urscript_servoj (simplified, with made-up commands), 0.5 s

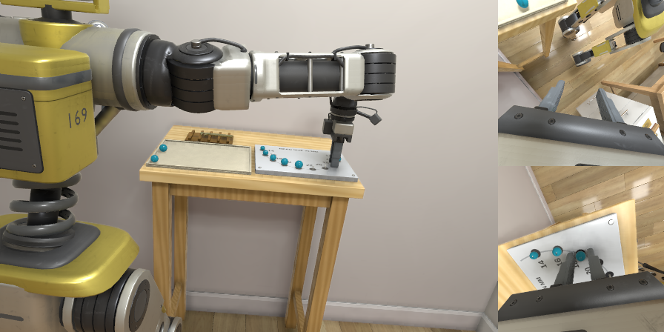R joints 107 74 -120 77 -82 78 -90, 431 -516 23, 0 -1 -100, -100 -4 0, 25. L joints 94 40 -92 92 -61 102 -69, 386 161 105, -46 -11 -88, -75 58 32, 60. Torso joints 371. Base. Camera -505 -369 358, 92 9 -38, 13 -99 9
right: servoj([1.8720, 1.2847, -2.1010, 1.3510, -1.4391, 1.3576, -1.5771])
right: rq_move(197)
left: servoj([1.6373, 0.7021, -1.6017, 1.6136, -1.0635, 1.7751, -1.2119])
left: rq_move(115)
set_torso([0.371])
set_base([0.000, 0.000, 0.0000])

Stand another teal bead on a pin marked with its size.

right: servoj([1.9276, 1.2988, -2.0702, 1.3881, -1.4543, 1.4380, -1.5491])
set_base([0.000, 0.000, -0.0001])
